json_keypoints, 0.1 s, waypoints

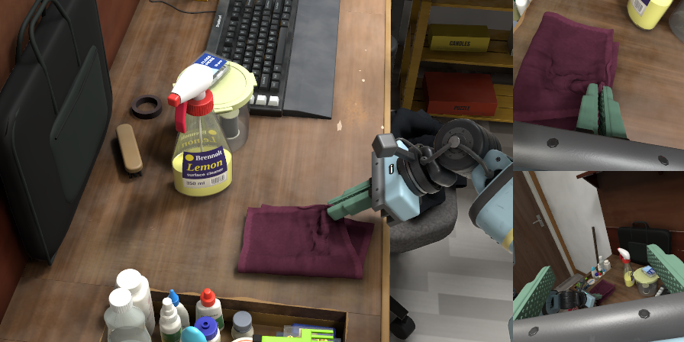R 408 -58 506, 16 99 -7, 99 -16 -2, 110. L 364 358 42, 61 46 -64, 59 -81 -1, 4. Camera -31 969 852, 47 -52 -71, -74 -67 0
{"right": {"points": [389.7, -176.7, 515.1, 344.3, -48.2, 508.0, 472.6, -68.8, 504.8]}, "left": {"points": [290.5, 302.4, 118.7, 371.3, 348.0, 41.7, 357.0, 367.5, 42.0]}}

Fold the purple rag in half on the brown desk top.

{"right": {"points": [388.9, -176.8, 515.4, 343.7, -48.3, 508.5, 472.0, -69.0, 505.6]}, "left": {"points": [274.9, 316.7, 136.5, 356.8, 359.7, 59.5, 345.9, 376.5, 59.8]}}
